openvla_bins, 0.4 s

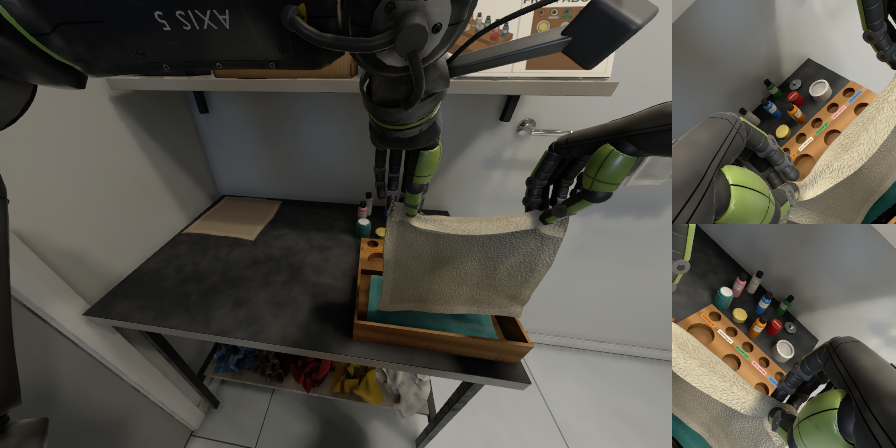R 271 -12 288, -6 81 58, -7 -58 81, 2, tips 16 44 122, 21 61 125, 3 60 125, -13 54 121, -27 56 109. L 102 -22 304, 7 82 56, -38 54 -75, 0, tips 16 -45 122, 22 -60 126, 4 -58 125, -13 -52 122, -28 -55 109. Base. Head 8 35. Camera 444, 0 -81 -58

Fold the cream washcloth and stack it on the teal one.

127 127 128 128 128 128 0 128 128 128 128 128 128 128 128 128 128 128 128 128 128 128 127 128 128 128 128 128 0 128 128 128 128 128 128 128 128 128 128 128 128 128 128 128 128 128 128 128 128
